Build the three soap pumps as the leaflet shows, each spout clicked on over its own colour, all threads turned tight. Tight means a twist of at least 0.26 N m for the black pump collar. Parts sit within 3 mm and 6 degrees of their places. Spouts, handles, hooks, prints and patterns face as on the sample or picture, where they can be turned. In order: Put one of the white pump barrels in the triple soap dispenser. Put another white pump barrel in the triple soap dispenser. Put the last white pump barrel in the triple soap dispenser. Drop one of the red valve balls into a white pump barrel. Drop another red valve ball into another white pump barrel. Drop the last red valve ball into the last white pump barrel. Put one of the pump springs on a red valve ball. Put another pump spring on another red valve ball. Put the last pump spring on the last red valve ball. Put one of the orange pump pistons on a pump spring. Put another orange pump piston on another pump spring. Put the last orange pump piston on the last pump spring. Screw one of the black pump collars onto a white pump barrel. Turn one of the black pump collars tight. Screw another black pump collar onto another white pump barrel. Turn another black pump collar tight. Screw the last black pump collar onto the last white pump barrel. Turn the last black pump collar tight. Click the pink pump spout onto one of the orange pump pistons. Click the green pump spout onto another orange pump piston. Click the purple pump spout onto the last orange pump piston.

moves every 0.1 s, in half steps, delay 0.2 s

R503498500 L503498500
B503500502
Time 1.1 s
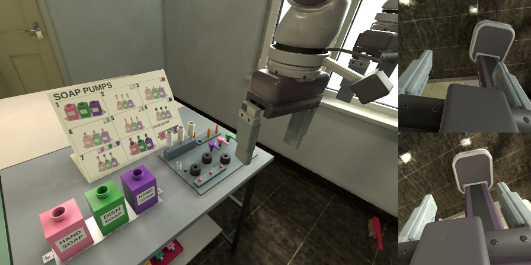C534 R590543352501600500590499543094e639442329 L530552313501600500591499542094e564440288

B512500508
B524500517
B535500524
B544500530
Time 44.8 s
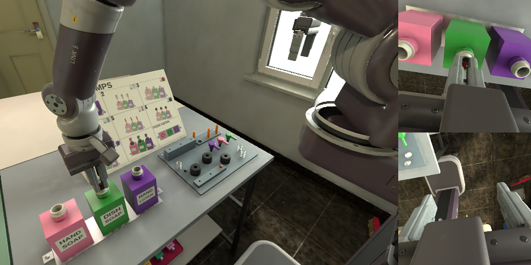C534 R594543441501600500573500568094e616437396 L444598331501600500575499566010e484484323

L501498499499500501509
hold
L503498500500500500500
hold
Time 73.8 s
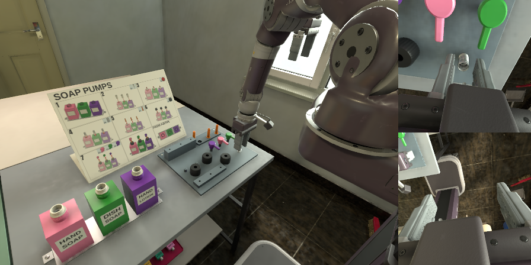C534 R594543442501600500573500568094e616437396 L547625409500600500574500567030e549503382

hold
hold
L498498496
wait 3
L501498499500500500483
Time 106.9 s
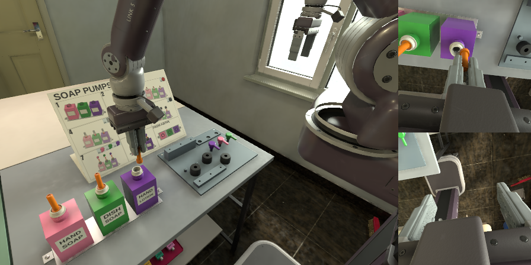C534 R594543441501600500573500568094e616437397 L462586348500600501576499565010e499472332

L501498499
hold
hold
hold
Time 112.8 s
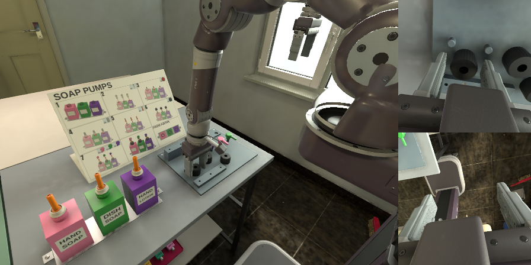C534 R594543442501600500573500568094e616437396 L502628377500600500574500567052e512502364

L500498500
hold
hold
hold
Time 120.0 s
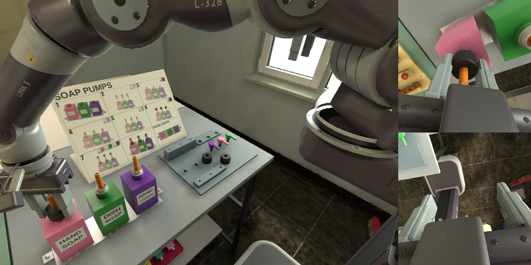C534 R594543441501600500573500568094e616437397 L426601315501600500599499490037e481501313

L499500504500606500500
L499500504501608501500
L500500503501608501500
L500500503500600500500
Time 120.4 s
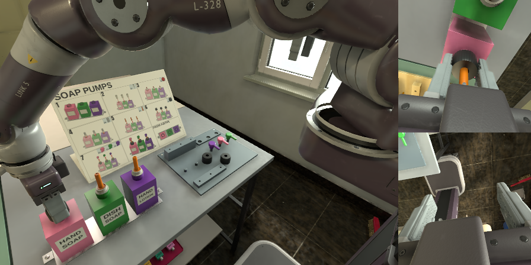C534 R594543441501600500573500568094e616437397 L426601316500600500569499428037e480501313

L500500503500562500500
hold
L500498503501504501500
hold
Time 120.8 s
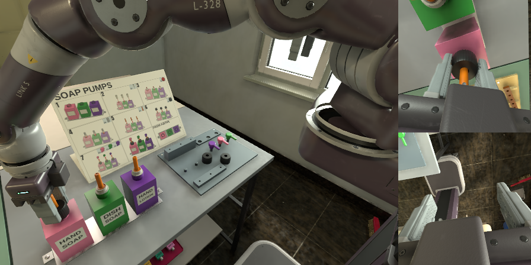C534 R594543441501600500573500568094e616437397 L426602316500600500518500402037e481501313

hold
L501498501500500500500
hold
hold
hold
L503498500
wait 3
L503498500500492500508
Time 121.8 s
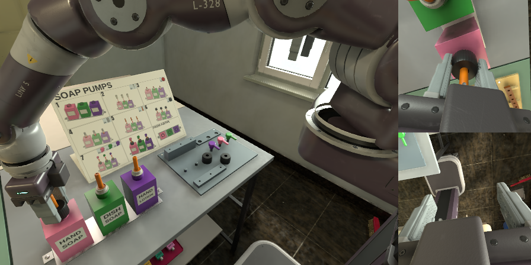C534 R594543441501600500573500568094e616437397 L426602316500600500518500402037e481501313

L501498501501454501500
L500498503501414501500
L500498500500394500500
L501498501499392501500
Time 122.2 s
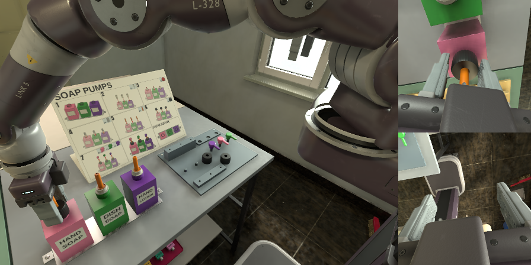C534 R594543441501600500573500568094e616437396 L426602316500600500541500409045e481501313

L503498500499392501500
L503496500500390500500
L503496500501390501500
L503498500501392501500
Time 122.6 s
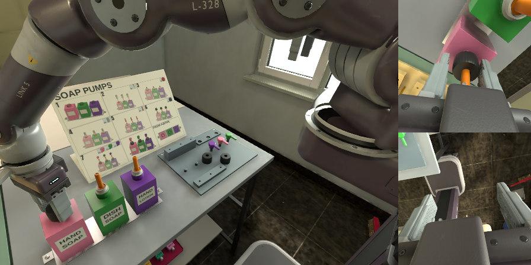C534 R594543441501600500573500568094e616437396 L426602316500600500598500480045e481501313

L503498500500392500500
L503496500500392500500
L503496500500392500500
L503498500500392500500
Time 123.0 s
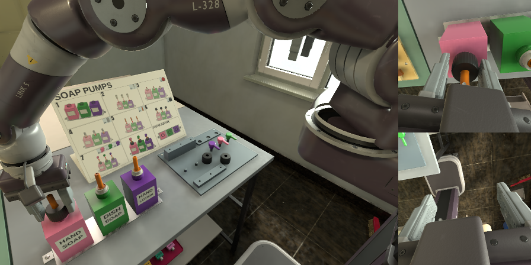C534 R594543441501600500573500568094e616437396 L426602316500600500581500559045e481501313

L503498500500392500500
L503498500500392503500
L503498500500392503500
L503496500500390500500
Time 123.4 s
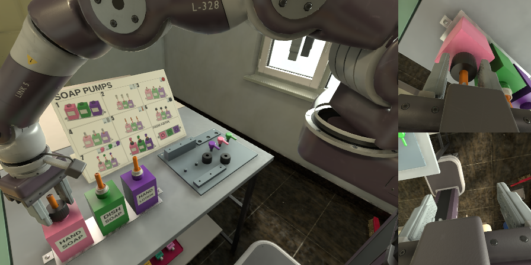C534 R594543441501600500573500568094e616437396 L426602316500600500511500599045e481501313

L503496500500390500500
L503498500501392501500
L503498500501392501500
L503498500500392500500
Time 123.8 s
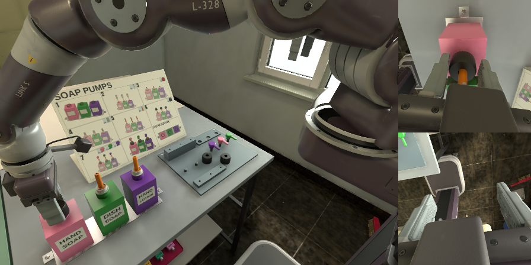C534 R594543441501600500573500568094e616437396 L426602316500600500434500575045e481501313

L503498500500392500500
L503496500500392503500
L503496500500392503500
L503498500500392500500
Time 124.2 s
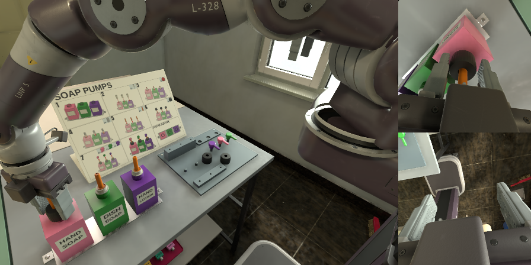C534 R594543441501600500573500568094e616437396 L426602316500600500400500501045e481501313

L503498500500390500500
L501496501500390503500
L501496501500392503500
L503498500500408500489
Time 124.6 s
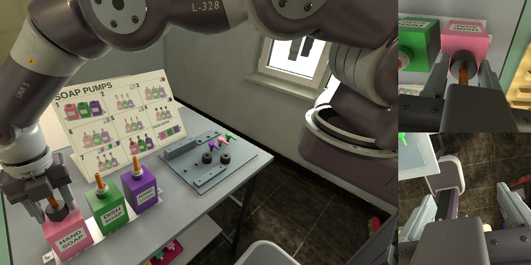C534 R594543441501600500573500568094e616437396 L426602316500600500432500426045e481501313

L503498500500484500500
L503498500500566500500
L503498500500602500500
L501498499500610500500
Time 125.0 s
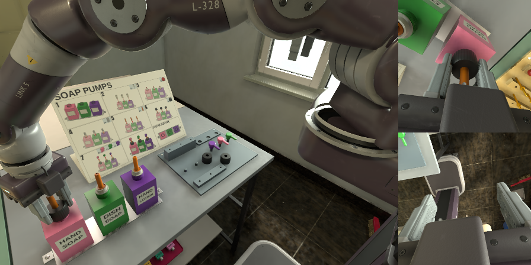C534 R594543441501600500573500568094e616437396 L426602316500600500452500412037e481501313

L501498499500610500500
L500498497500610500500
L500498497500608500500
L500498497500608500500
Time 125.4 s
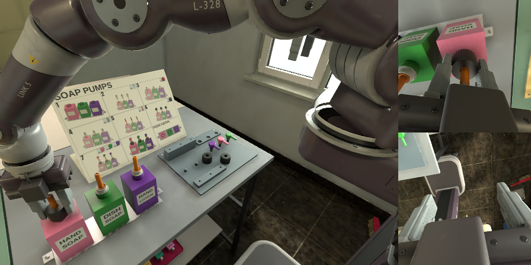C534 R594543442501600500573500568094e616437396 L426602316500600500403500477037e481501313

L497498497500608500500
L497498497500608500500
L497498497499610501500
L494498498499610501500
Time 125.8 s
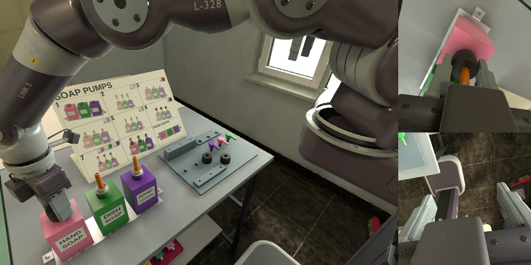C534 R594543442501600500573500568094e616437397 L427602316501600500417500556037e481501313

L494498498499608501500
L493498499499608501500
L494498500499608501500
L494498500500610500500
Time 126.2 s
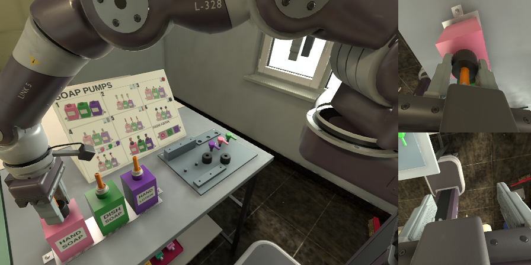C534 R594543441501600500573500568094e616437397 L427602316501600500487500599037e481501313

L493498502500610500500
L495498503500608503500
L495498503500608503500
L495498503501608501500
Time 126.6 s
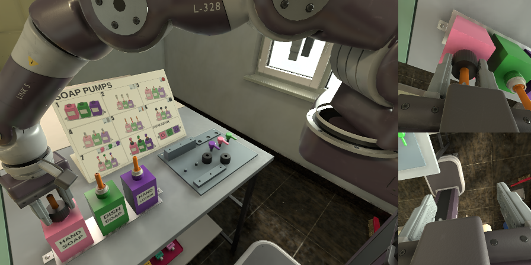C534 R594543441501600500573500568094e616437397 L427602315501600500565500576037e480502313

L496498504501610501500
L496498504501610501500
L497498503500608500500
L499498504500608500500
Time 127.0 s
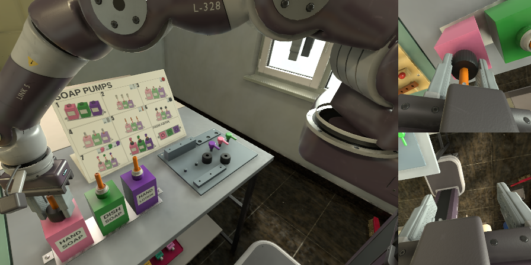C534 R594543441501600500573500568094e616437397 L426602315500600500600500493037e480502313

L499498504500610500500
L499498504500610500500
L499498504500608500500
L500498503500600500500
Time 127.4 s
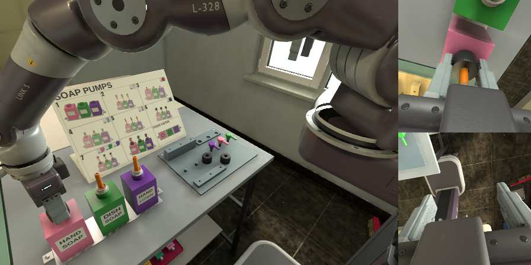C534 R594543441501600500573500568094e616437397 L426602315500600500561500421037e480502313

L500496503500562500500
L500496503500522500500
hold
hold
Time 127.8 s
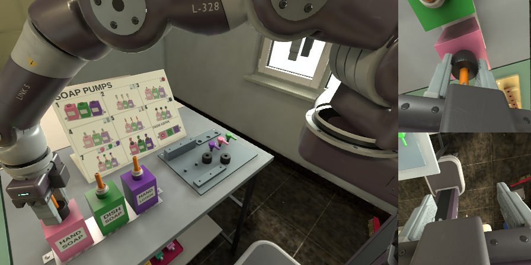C534 R594543441501600500573500568094e616437397 L426602316500600500518500402037e480502313

L503498500500500500500
hold
hold
hold
L501496501500456500510
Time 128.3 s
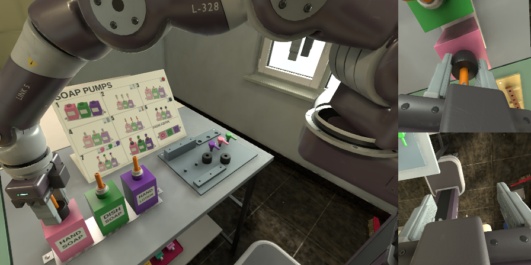C534 R594543441501600500573500568094e616437397 L426602316500600500517500401037e480502313

L500496503501412501508
L501498501500400503500
L503498500499400501500
L503496500500400500500
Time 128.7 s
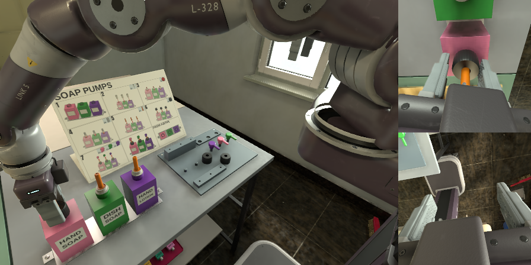C534 R594543441501600500573500568094e616437397 L425602316500600500556500417045e480502313

L503496500500400500500
L503498500500400500500
L503498500501400501500
L503498500501400501500
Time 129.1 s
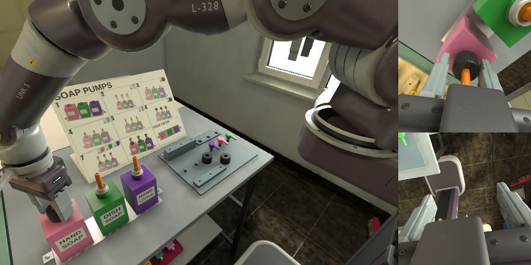C534 R594543441501600500573500568094e616437396 L426602316500600500598500479045e480502313

L503496500500400500500
L503496500500400500500
L503498500500400500500
L503498500500400500500
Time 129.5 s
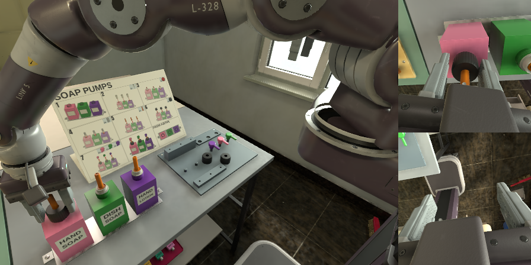C534 R594543441501600500573500568094e616437396 L426602316500600500579500561045e480502313

L503498500500400500500
L503496500500400503500
L503496500500400503500
L503498500500400500500
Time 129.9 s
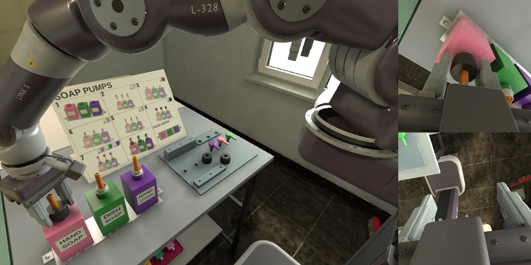C534 R594543441501600500573500568094e616437396 L426603316500600500523500597045e480502313

L503498500500400500500
L503498500501400501500
L503496500501402501500
L503496500500402500500
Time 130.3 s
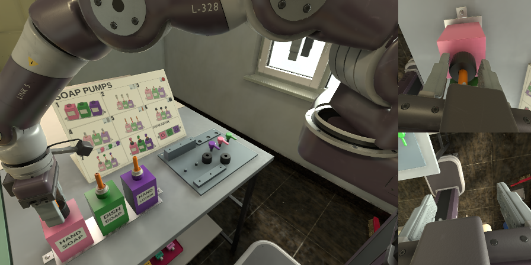C534 R594543441501600500573500568094e616437396 L426602316500600500441500581045e480502313

L501496501500414500489
L503498500500484500500
L503498500500560500500
L499498501500594503500
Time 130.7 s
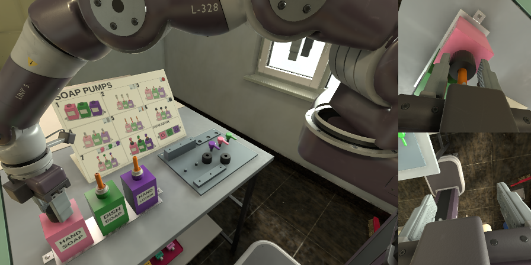C534 R594543441501600500573500568094e616437396 L426602316501600500410501544038e480502313

L499498501501600501500
L499498501500602500500
L499498501500602500500
L499498501500602500500
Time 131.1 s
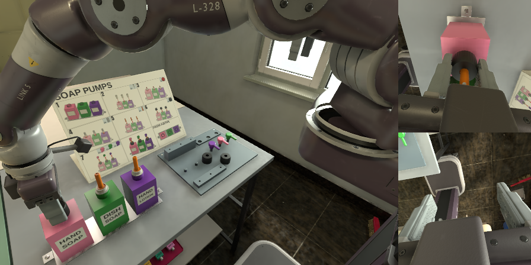C534 R594543441501600500573500568094e616437397 L426602316500600500462500592038e480502313

L499498501500602500500
L499498501500600500500
L499498501500600500500
L499498501501602501500
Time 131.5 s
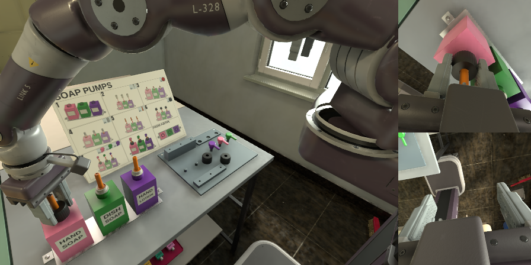C534 R594543441501600500573500568094e616437397 L426603316501600500536500593038e480502313

L499498501501602501500
L499498501500602500500
L499498501500598500500
L499498501500578500500
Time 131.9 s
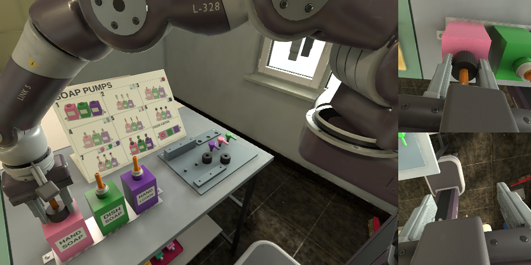C534 R594543441501600500573500568094e616437397 L426603316500600500586500551038e480502313

L499498501500554500500
L499498501501530501500
hold
hold
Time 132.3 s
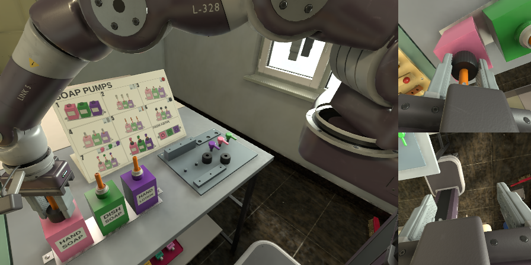C534 R594543441501600500573500568094e616437397 L426603316501600500600499502038e480502313

L499498501499542501500
L499498501499580501500
L499498501500592500500
L499498501500594500500
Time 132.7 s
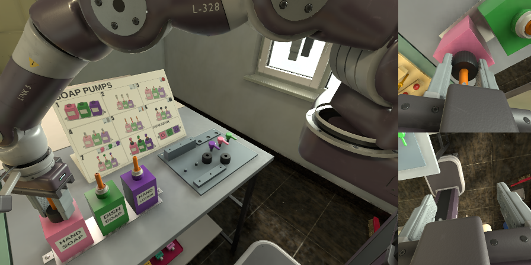C534 R594543441501600500573500568094e616437397 L426603316500600500598500481038e480502313

L499498501500594500500
L497498500500592500500
L497498500500574500500
L497496500501550501500
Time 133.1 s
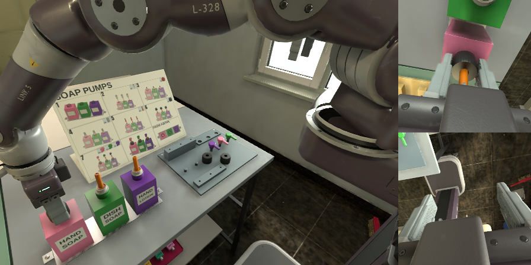C534 R594543441501600500573500568094e616437397 L426603316501600500563500422038e480502313

L499496501501528501500
hold
hold
hold
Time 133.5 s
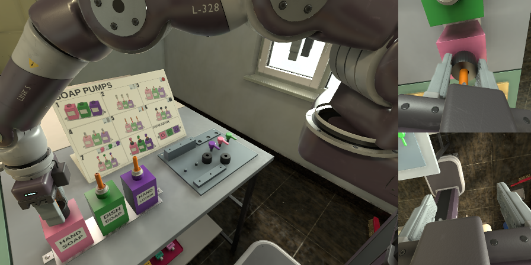C534 R594543441501600500573500568094e616437397 L426603316501600500535500406038e480502313

L503498500500500500500
hold
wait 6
L500496500500456503510
L499496501500412503508
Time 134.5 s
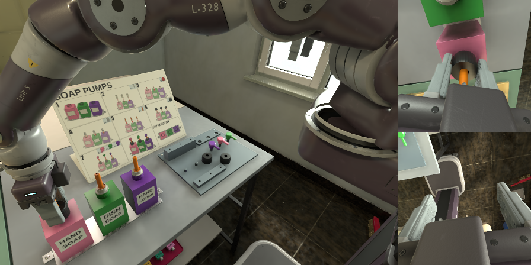C534 R594543441501600500573500568094e616437397 L426603316501600500535500406038e480502313

L499498501500396500500
L501498501500394500500
L503498500500394500500
L503496500500394500500
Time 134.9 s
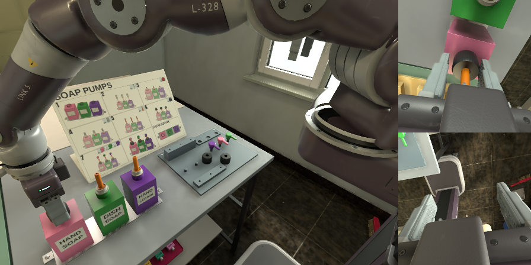C534 R594543441501600500573500568094e616437396 L426603316500600500578500438046e480502313

L503496500500396500500
L503496500500396503500
L503498500499394501500
L503498500500394500500
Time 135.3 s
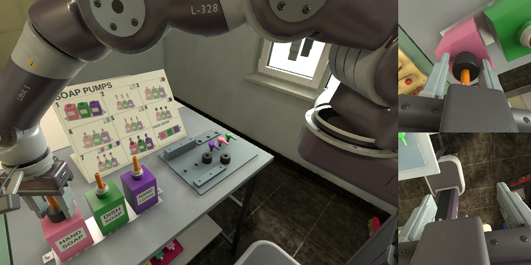C534 R594543441501600500573500568094e616437396 L426603316500600500597500523046e480502313

L503498500501394501500
L501498499501408501489
L503498500500480500500
L503496500500554500500
